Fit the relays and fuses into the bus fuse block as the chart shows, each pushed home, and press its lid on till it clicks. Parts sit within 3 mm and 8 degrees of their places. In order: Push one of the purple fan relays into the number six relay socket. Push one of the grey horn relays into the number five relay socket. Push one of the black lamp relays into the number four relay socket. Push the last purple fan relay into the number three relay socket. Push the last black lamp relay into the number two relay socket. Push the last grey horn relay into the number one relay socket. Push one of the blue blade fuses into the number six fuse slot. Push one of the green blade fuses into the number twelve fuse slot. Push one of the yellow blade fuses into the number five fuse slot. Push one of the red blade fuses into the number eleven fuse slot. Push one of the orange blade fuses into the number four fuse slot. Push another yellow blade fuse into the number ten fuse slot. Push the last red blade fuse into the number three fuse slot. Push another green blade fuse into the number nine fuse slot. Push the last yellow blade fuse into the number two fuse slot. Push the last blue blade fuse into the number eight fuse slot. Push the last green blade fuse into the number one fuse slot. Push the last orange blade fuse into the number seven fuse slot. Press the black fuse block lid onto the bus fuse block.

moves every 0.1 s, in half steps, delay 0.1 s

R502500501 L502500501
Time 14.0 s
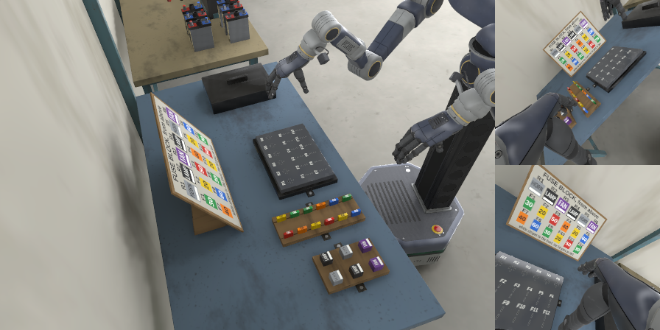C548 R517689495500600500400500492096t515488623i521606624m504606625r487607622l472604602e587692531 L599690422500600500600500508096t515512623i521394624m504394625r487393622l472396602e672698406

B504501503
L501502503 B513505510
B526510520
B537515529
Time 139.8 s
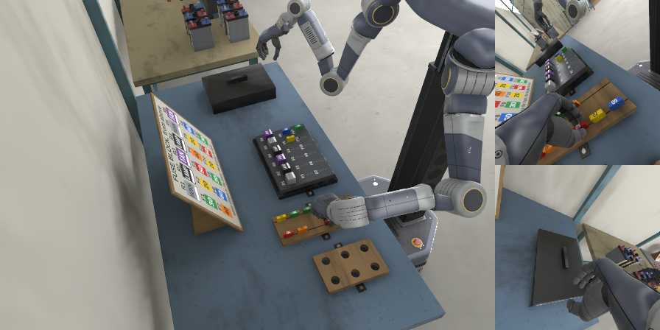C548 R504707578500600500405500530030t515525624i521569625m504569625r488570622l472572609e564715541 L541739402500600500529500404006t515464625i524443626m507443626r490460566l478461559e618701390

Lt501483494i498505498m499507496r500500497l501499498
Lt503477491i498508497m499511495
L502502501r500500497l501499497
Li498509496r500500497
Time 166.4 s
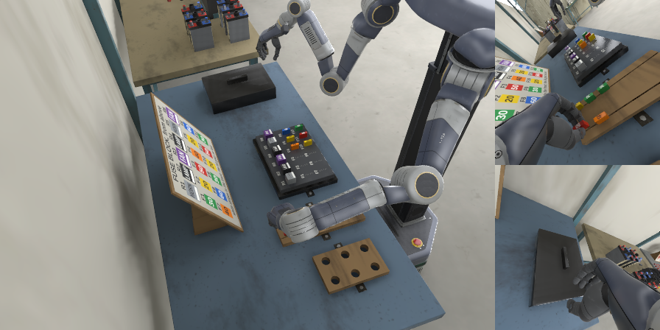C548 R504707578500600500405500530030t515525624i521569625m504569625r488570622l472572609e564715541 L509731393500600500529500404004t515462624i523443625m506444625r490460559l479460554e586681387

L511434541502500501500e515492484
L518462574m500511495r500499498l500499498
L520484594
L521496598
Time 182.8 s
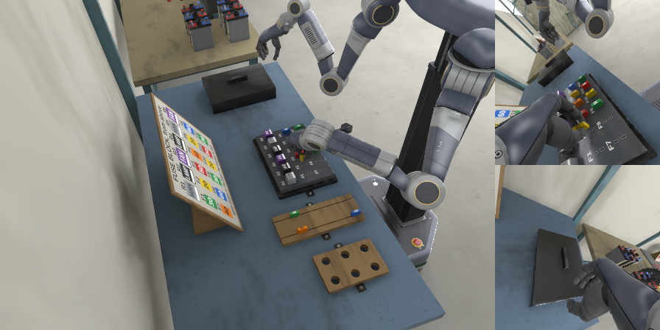C548 R504707578500600500405500530030t515525624i521569625m504569625r488570622l472572609e564715541 L528728458500600502530502404004t515463624i524445626m506444625r490457556l478459551e597700397

hold
hold
hold
L502506501
L502510501500498500500
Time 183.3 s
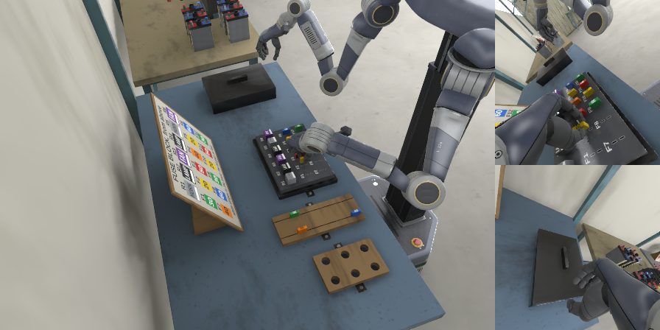C548 R504707578500600500405500530030t515525624i521569625m504569625r488570622l472572609e564715541 L527730458500600502530502404004t515463624i524445626m506444625r490457556l478459551e597701397

L502512501
L502510499
L502510499
L502512501
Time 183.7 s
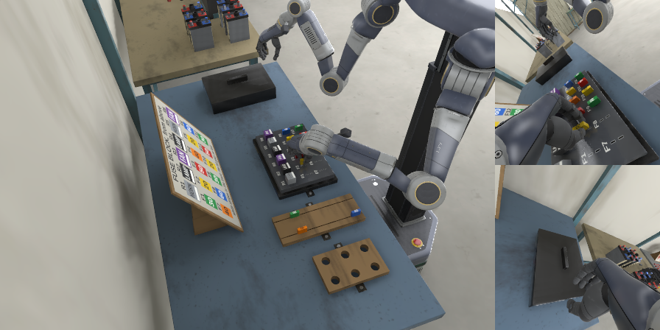C548 R504707578500600500405500530030t515525624i521569625m504569625r488570622l472572609e564715541 L527731458500600502530502405004t515463624i524445626m506444625r490457556l478459551e598702398

hold
hold
hold
L502514501
L502522501498500499500
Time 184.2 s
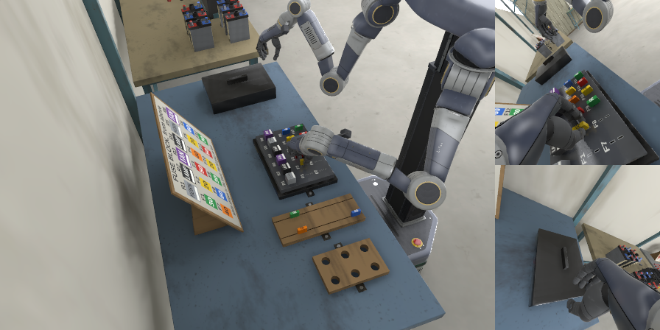C548 R504707578500600500405500530030t515525624i521569625m504569625r488570622l472572609e564715541 L527733458500600502530502405004t515463624i524445626m506444625r490457556l478459551e598702398

L502526501
L502526501i497511495m500508497
L501522498501500498500
hold
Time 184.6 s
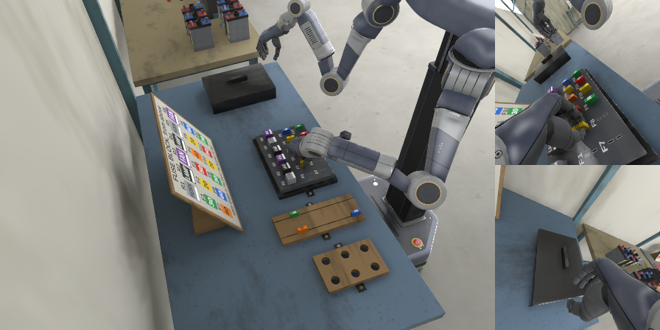C548 R504707578500600500405500530030t515525624i521569625m504569625r488570622l472572609e564715541 L528734458500600502530502405003t515463624i523445625m506444625r490457556l478459551e599703399

hold
L502510501t502484495i499508497m500506498
L502502501t501495498i500503499m500502499
L502498501t500501500i500499500m500499500
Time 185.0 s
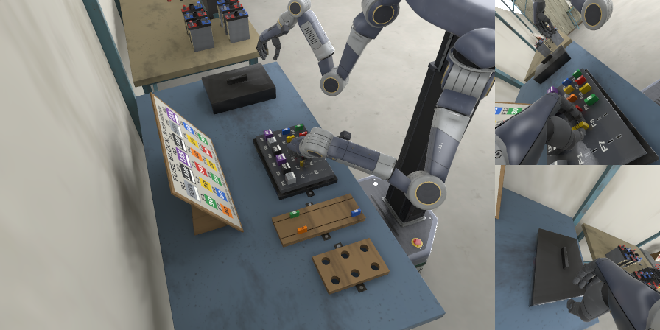C548 R504707578500600500405500530030t515525624i521569625m504569625r488570622l472572609e564715541 L528734458500600501531501405004t515463624i524444625m506444625r490457556l478459551e599702399

L502492499t500502500i499498500m500498500
L504468499t500503500i499497500m500497500
L509448492t500504500i500496500m500496500e491478481
L528454462i500495500m500496500r500502504l500501502
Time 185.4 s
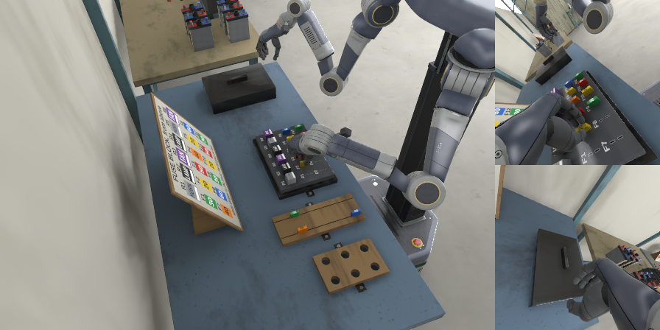C548 R504707578500600500405500530030t515525624i521569625m504569625r488570622l472572609e564715541 L528728457500600501530501405011t514467624i523441625m506440625r490457556l478459551e597700397

L548474431r500501503l500502505
L560490416t501501500i500498500r500502507l500501504
L564498410498502499500m500499500r500501504
L564502410r500500504l501500502e577506487
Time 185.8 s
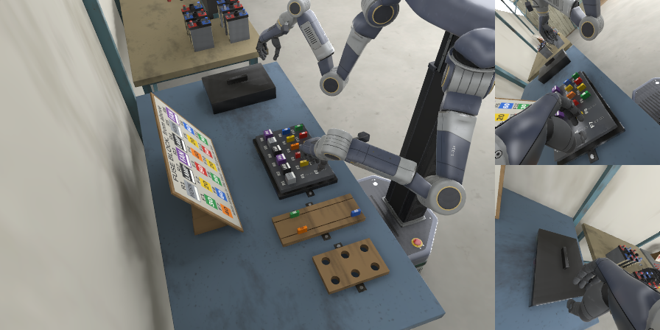C548 R504707578500600500405500530030t515525624i521569625m504569625r488570622l472572609e564715541 L540724440500600501530501405017t515469624i523437625m506438625r490459562l478460556e612702393

L563504412r500500502e574502491
L562504410r500500502l500500502e571502494
L562504410498502499500r500500502l500500502
L561512414r500500502
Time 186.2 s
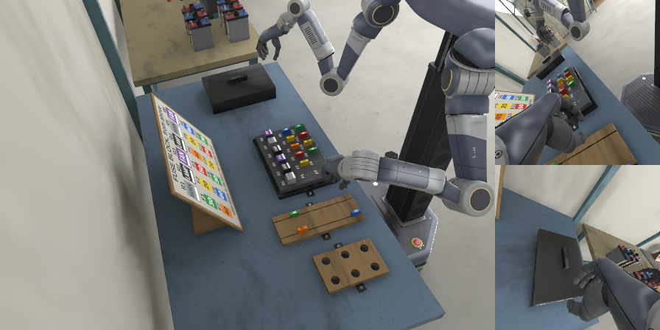C548 R504707578500600500405500530030t515525624i521569625m504569625r488570622l472572609e564715541 L553724421500600501530501405017t515469624i523437625m506437625r490459565l478460558e628703392

L556524423r500501501e559492499
L536540448l501500501e548486493
L518546474e527494500
L507532492
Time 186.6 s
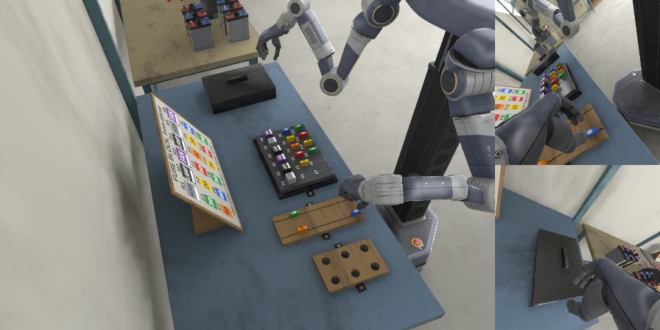C548 R504706578500600500405500530030t515525624i521569625m504569625r488570622l472572609e564715541 L562731409500600500529500404017t515469624i523437625m506437625r490460566l479460559e638702392

hold
hold
hold
L502516501
L502532501t500496500i501504500m500504500
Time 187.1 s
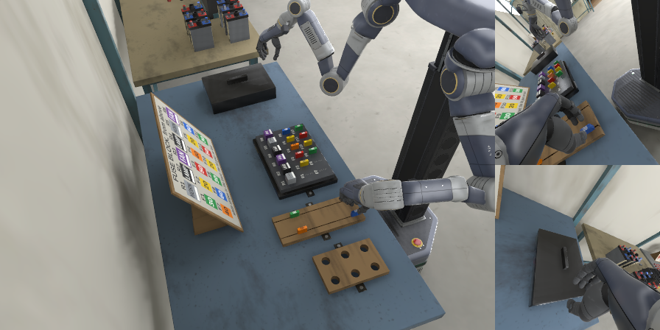C548 R504707578500600500405500530030t515525624i521569625m504569625r488570622l472572609e564715541 L562733409500600500529500404017t515469624i523437625m506437625r490460566l479460559e638702393

L502534501i501505500m500505500
L502528501t500496500i500505500m500505500
L502518501t500496500i500506500m500505500
L502508501t500496500i500505500m500505500
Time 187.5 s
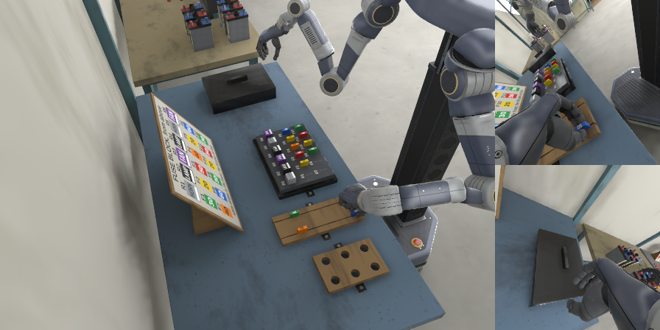C548 R504707578500600500405500530030t515525624i521569625m504569625r488570622l472572609e564715541 L562739409500600500529500404008t515465624i524442626m506442625r490460566l479460559e639704395

Lt499500500i500501500m500501500
Lt501492497i499504498m500503498r500500499l500500499
Lt502484494i498507497m499507496r500500497l500500497
L502504501t502479492i497510496m499509495
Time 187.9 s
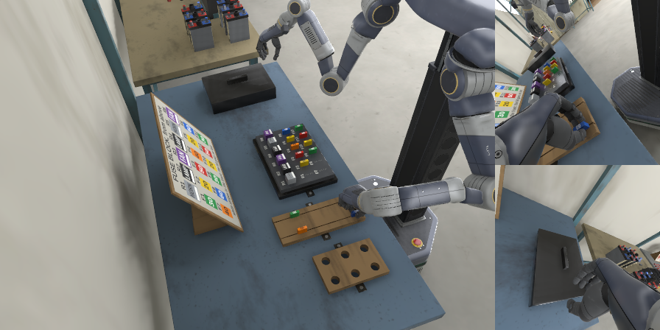C548 R504707578500600500405500530030t515525624i521569625m504569625r488570622l472572609e564715541 L562739409500600500529500404005t515464624i524444626m506444625r490460565l479460559e639704395

Lr500500497l501500497
Li498511495m500510495r500500497
L500498500l500500498
L502480501i498511496r500500497l500500498
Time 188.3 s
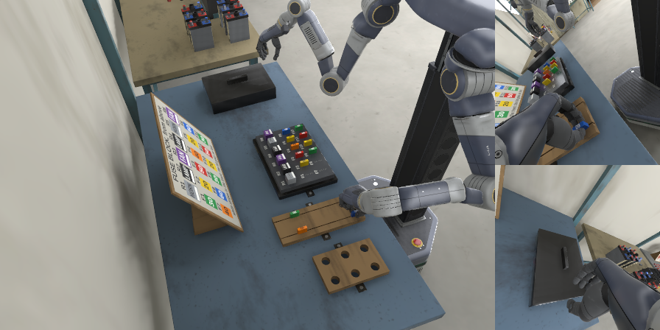C548 R504707578500600500405500530030t515525624i521569625m504569625r488570622l472572609e564715541 L562739409500600500529500404004t515463624i524445625m507444625r490460561l479460555e639704395

L502456501
L501430504i498510496r500499497l500499498e490476470
L496416513
L483436543
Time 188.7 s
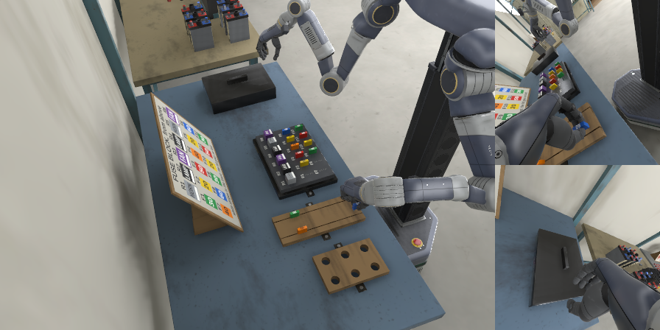C548 R504707578500600500405500530030t515525624i521569625m504569625r488570622l472572609e564715541 L561725410500600500529500404004t515463624i524445625m507444625r490460558l479459553e636700390

L469466576502502501500t503480492r499499499l500499498
L462488593
L461498597e449506504
L463502597r500499499e446504505
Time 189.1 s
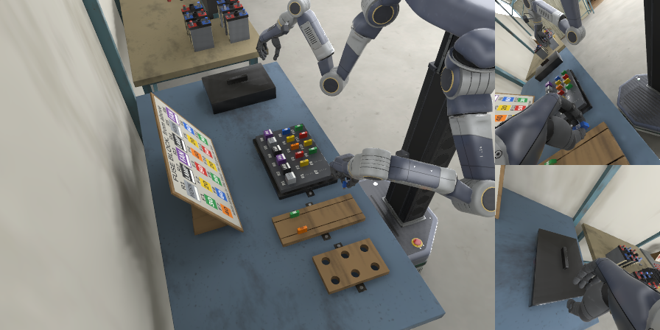C548 R504707578500600500405500530030t515525624i521569625m504569625r488570622l472572609e564715541 L553720428500600500528500404004t515463624i524445625m507444625r490459557l478458551e626700389

L463502597e441504508
L463502597e436504510
L461504597502500501500e433502514
L463516591e438504519
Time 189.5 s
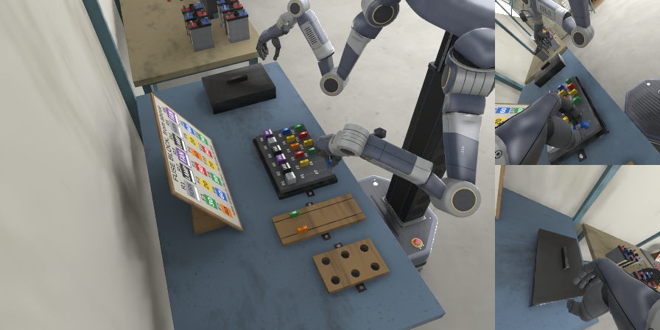C548 R504707578500600500405500530030t515525624i521569625m504569625r488570622l472572609e564715541 L545721450500600501528501404004t515463624i524445625m507444625r490458556l478458551e611700391

L467528582501500502500e451508525
L480540553e481514523
L492544521e508516517
L499530504e512512508
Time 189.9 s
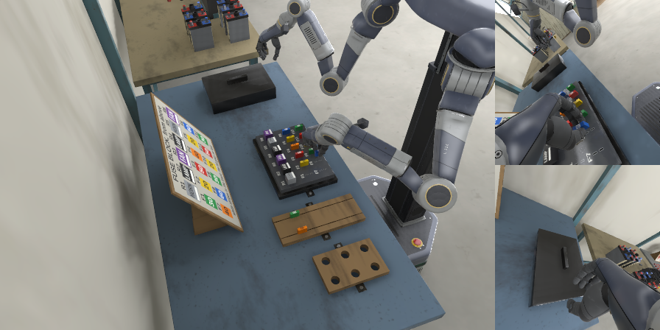C548 R504707578500600500405500530030t515525624i521569625m504569625r488570622l472572609e564715541 L539728462500600501528501404004t515463624i524445625m507444625r490458556l478458551e605702396

hold
hold
hold
L501506498500496500500
L501510498
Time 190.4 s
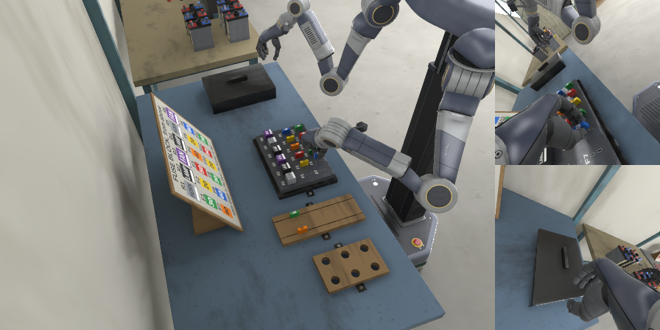C548 R504707578500600500405500530030t515525624i521569625m504569625r488570622l472572609e564715541 L539729461499600501529501404004t515463624i524445625m507444625r490458556l478458551e606703396

L502510501500498500500
L502510501
L502512501
L502512501
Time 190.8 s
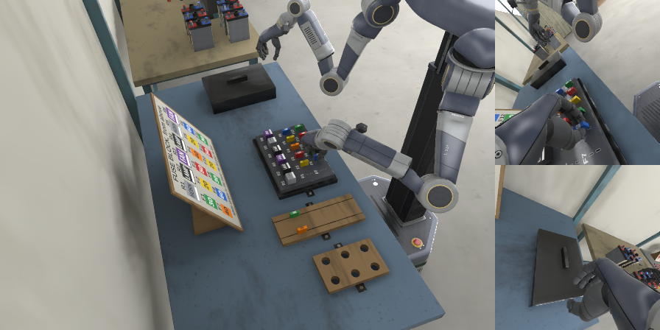C548 R504707578500600500405500530030t515525624i521569625m504569625r488570622l472572609e564715541 L539731461500600501530501405004t515463624i524445625m507444625r490458556l478458551e607704397

L502510501
hold
hold
L502514501
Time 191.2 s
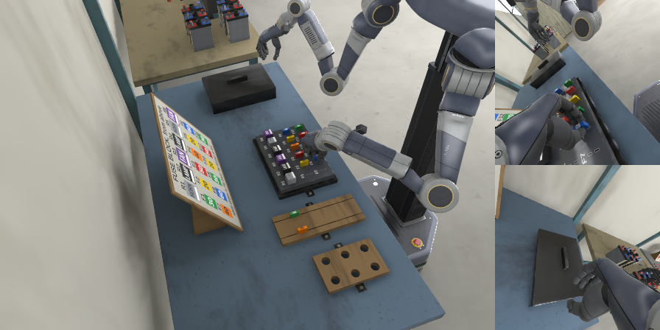C548 R504707578500600500405500530030t515525624i521569625m504569625r488570622l472572609e564715541 L539732461499600501530501405003t515463624i524445625m507444625r490458556l478458551e607704397

L502522501498500499500
L502524501
L502526501498500499500
L500522500
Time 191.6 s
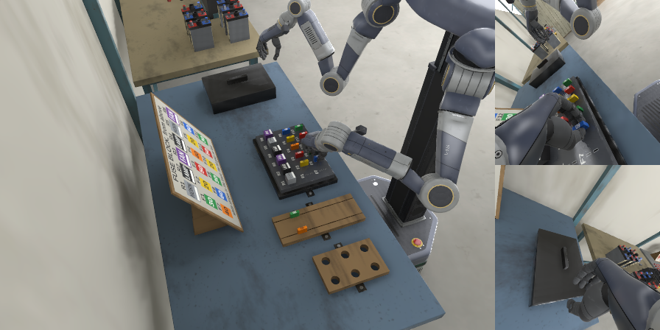C548 R504707578500600500405500530030t515525624i521569625m504569625r488570622l472572609e564715541 L539734462499600501531501405003t515463624i524445625m507444624r490458556l478458551e608705398

hold
hold
L500510500t501490496i499505498m499505498
L502502501t500499500i500500501m500501500
L502498501t500501500i500498500m500498500
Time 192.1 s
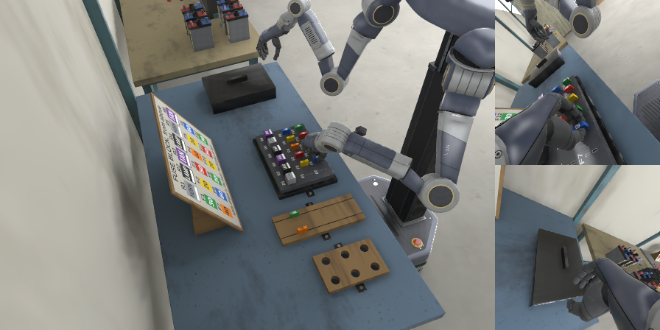C548 R504707578500600500405500530030t515525624i521569625m504569625r488570622l472572609e564715541 L539734462499600500531501405004t515464624i524445625m507445624r490458556l478458551e607705398

L501492498t500502500i500497500m500497500
L501470498t500503499i500496499m500496499
L498450493t500503500m500497500
L485456464t500502500i500497500m500497500r500501502l500501501
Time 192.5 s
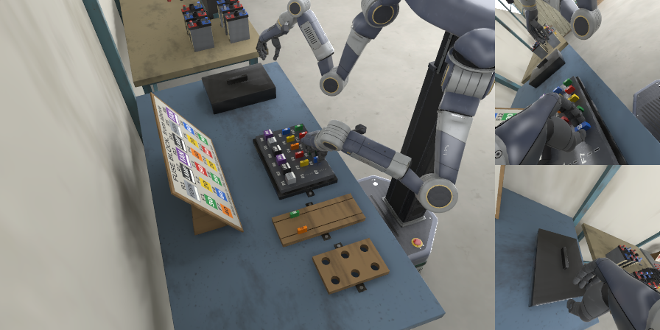C548 R504707578500600500405500530030t515525624i521569625m504569625r488570622l472572609e564715541 L539730461500600500531500405011t515467624i524441625m507441624r490458556l478458551e605703396

L469472430i500497501m500498501r500501504l500501504
L460486411m500498501l500501503e493468469
L457496406t500501501r500501506l501501505
L457502406500502500500l500500503
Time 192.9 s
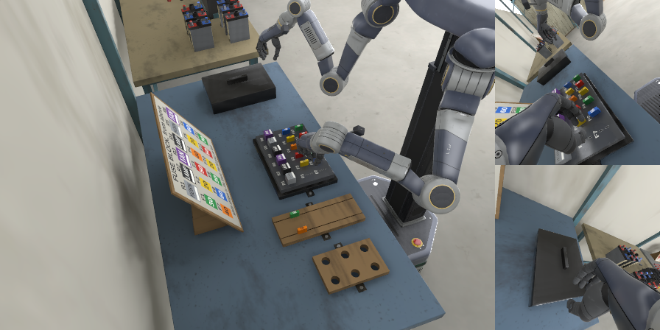C548 R504707578500600500405500530030t515525624i521569625m504569625r488570622l472572609e564715541 L532724446500600500531500405015t515468624i524438626m507438625r490459560l478460554e603697390

L456502408r500500504l500500503
L456502408r500500502
L456504408r500500502l500500502
L460514411
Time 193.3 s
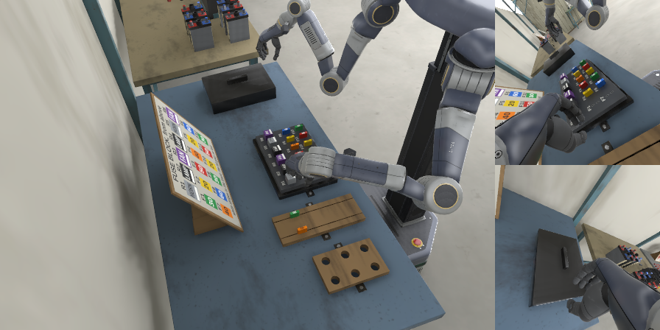C548 R504707578500600500405500530030t515525624i521569625m504569625r488570622l472572609e564715541 L522724425500600501530501404017t515469625i524438626m507438625r490460565l478460558e599691387

L463526420m499499500l501500501e476472491
L478538448l501501501
L492542477
L499528496
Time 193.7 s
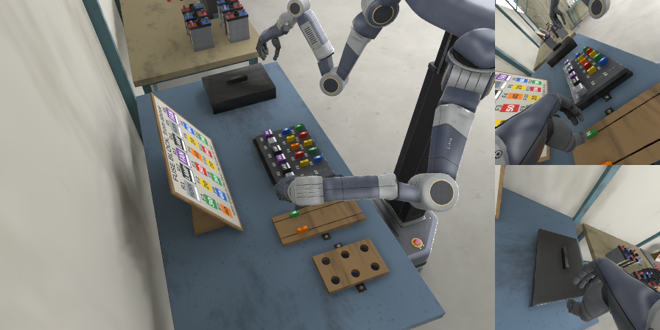C548 R504707578500600500405500530030t515525624i521569625m504569625r488570622l472572609e564715541 L515730411500600501530501404017t515469625i524438626m506437625r490460566l479460559e595688386

L500510500
hold
L502502501
L504504501
L504516501500502500500
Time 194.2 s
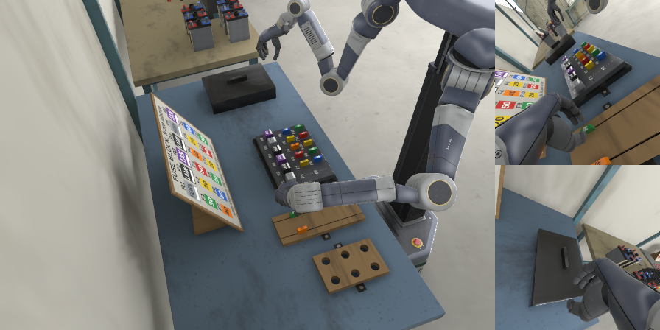C548 R504707578500600500405500530030t515525624i521569625m504569625r488570622l472572609e564715541 L515733410500600500530500404017t515469625i524438626m506437625r490460566l479461560e595688387

L504530499t500494500i499505500m500504500
L504534499i499506500m500505500
L502528501498500499500t500494500i500506500
L501516502t500494500i500506500m500505500
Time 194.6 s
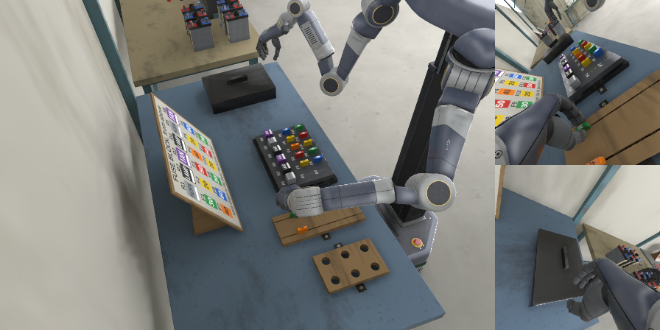C548 R504707578500600500405500530030t515525624i521569625m504569625r488570622l472572609e564715541 L516738410500600500529500404008t515465625i524442626m506441625r490460566l479461560e595690388

Lt500499499i500501499m500505500
L502504501t500497499i499503499m500501500
Lt501488496i499506498m500503498r500500499l500500499
Lt502480493i498510497m500506496r500500497l500500497
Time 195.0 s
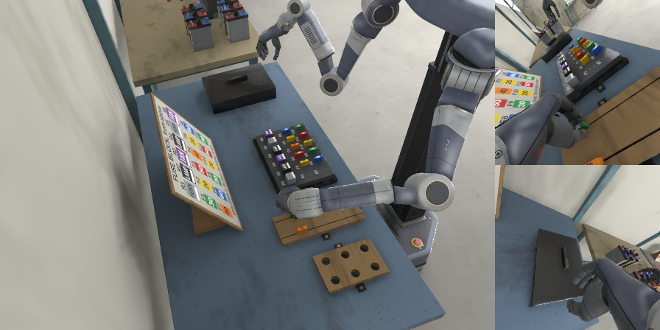C548 R504707578500600500405500530030t515525624i521569625m504569625r488570622l472572609e564715541 L516739410500600500529500404006t515464625i524444626m506443626r490460566l479461559e595691388

Lt503476490i497512495m500509495l501500497
Lt503477491i497512495r500500497
Li497513495r500500497l501499498
L502498501l500500498
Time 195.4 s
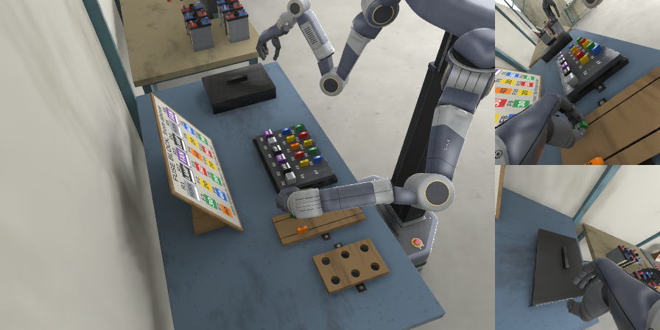C548 R504707578500600500405500530030t515525624i521569625m504569625r488570622l472572609e564715541 L516740410500600500529500404004t515462624i524444626m507443625r490460563l479461556e595691388

L502482501r500500497l500500498
L502462501r500500497l500500498
L502436501e499476483
L504420507502498501500r500499498l500499498e500472479
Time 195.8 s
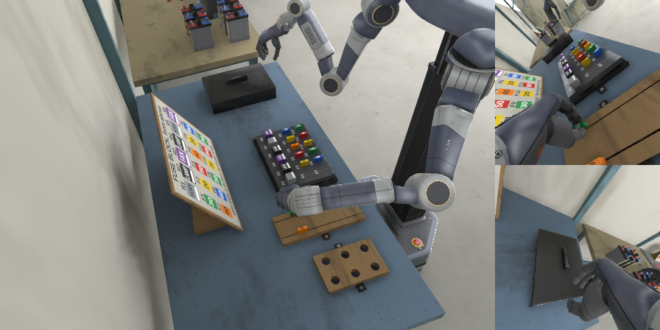C548 R504707578500600500405500530030t515525624i521569625m504569625r488570622l472572609e564715541 L516734410500600500529500404004t515462624i523444626m507443625r490460559l479460554e595688386

L515432534
L529458563502498501500
L536482582r500499499l500499499
L538496589502498501500
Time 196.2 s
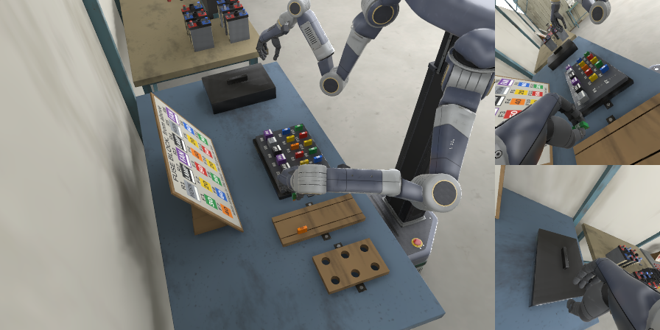C548 R504707578500600500405500530030t515525624i521569625m504569625r488570622l472572609e564715541 L520721420499600501530501405004t515462624i523444626m507443625r490459558l478459552e598689386

L538502590
L538504589502498501500m499510495r499499499e513524514
L536516584e514524517
L533530572e515528521
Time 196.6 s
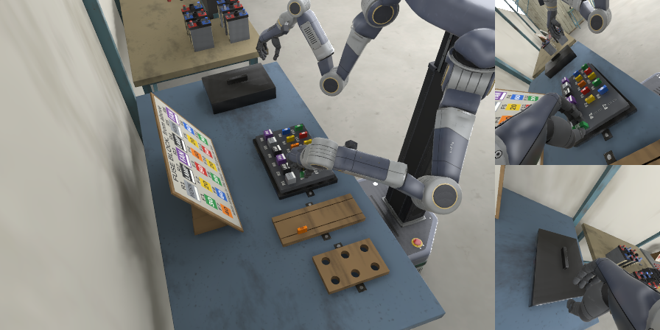C548 R504707578500600500405500530030t515525624i521569625m504569625r488570622l472572609e564715541 L527721439499600501531502405004t515462624i523444626m507443625r490458557l478459551e602695389

L522540546
L509540517
L503526503500498500500
hold
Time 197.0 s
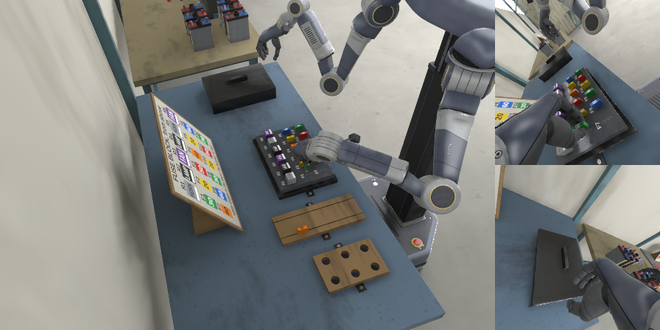C548 R504707578500600500405500530030t515525624i521569625m504569625r488570622l472572609e564715541 L531729448499600502532502405004t515462624i523444626m507443625r490458556l478458551e604700393

L502502501500500500500
hold
hold
L502506501
L502510501
